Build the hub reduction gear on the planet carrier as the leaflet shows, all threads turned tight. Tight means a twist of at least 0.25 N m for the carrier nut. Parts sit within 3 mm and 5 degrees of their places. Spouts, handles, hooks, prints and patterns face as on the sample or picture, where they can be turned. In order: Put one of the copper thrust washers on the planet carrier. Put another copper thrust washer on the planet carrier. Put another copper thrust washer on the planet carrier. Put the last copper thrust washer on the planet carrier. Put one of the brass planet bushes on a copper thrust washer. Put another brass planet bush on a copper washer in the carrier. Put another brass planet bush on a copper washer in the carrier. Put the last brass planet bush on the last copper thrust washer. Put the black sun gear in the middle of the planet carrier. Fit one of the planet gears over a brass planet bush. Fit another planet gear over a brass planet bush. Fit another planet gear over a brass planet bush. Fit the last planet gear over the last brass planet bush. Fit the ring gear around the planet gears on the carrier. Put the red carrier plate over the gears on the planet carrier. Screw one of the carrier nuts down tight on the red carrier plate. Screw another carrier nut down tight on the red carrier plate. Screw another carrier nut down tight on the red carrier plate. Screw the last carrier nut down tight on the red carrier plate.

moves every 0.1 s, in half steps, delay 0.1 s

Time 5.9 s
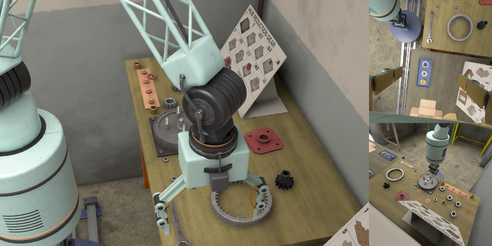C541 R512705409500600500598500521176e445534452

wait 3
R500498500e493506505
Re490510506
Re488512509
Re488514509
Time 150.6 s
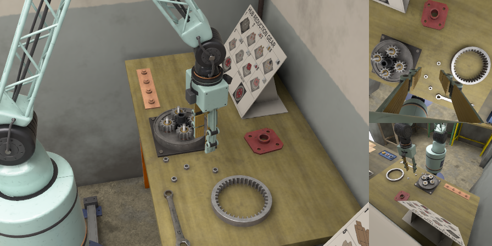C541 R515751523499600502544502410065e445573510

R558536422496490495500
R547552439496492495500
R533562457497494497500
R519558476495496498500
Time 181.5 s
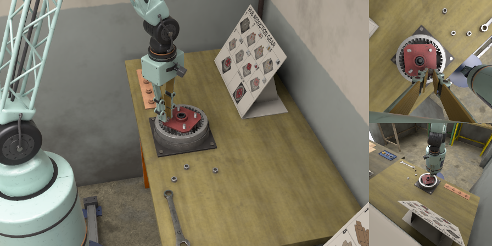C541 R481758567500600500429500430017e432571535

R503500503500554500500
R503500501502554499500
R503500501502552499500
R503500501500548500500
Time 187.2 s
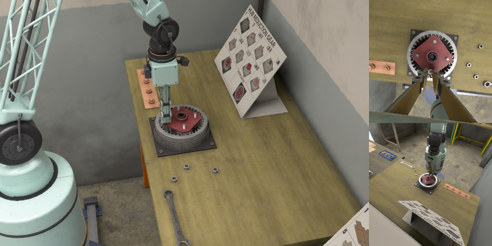C541 R481758565500600500512500401017e432571534

R501502504500578500500
R501502504500578500500
R501502504502578499500
R503502503500576500500
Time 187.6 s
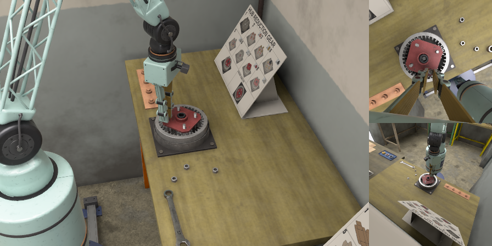C541 R481759566500600500454500411017e432571535

R503502503500578500500
R503502503502580499500
R503502501502580499500
R504502500500580500500
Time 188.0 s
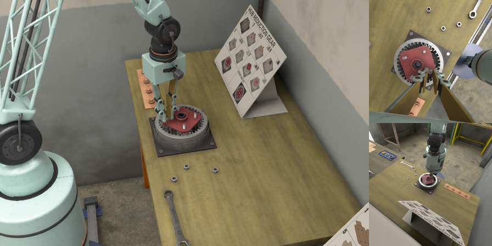C541 R481759566500600500411499454017e433571535

R503502501500562500500
R502502499501530497500
hold
R500502500500500500500
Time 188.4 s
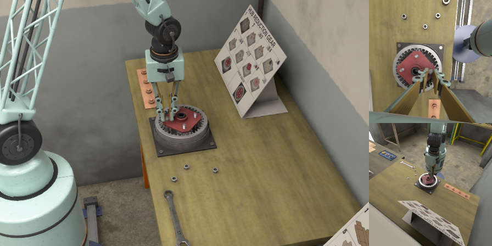C541 R482759567500600500401500489017e433571535

hold
hold
R500500500500500500500
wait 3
R500500500500500500510
R500500500500494500506
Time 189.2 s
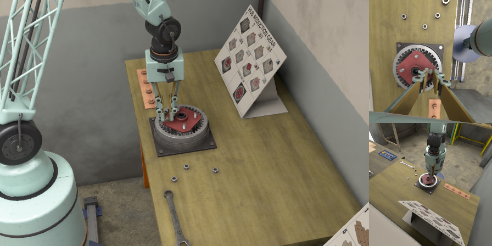C541 R482759567500600500401500489017e433571535

R496500501500464500500
R495500504500434500500
R494500502500420500500
R495502498500418500500
